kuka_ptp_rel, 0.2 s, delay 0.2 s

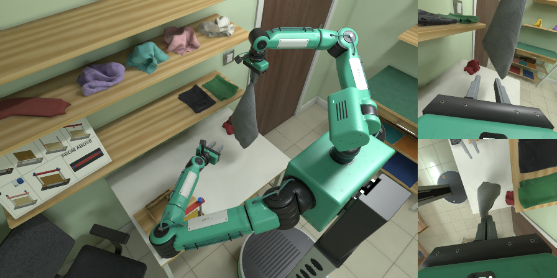R joints 124 27 -100 90 120 -97 -25, 568 -102 610, -1 -1 -100, 100 -5 -1, 2. L joints 61 61 -84 114 133 -17 -69, 549 121 323, 31 -90 -32, -95 -32 -1, 32. Torso joints 770. Base. Camera -85 673 1405, 50 -39 -77, -63 -78 -1

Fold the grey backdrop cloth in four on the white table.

R: GRIP(0.0)
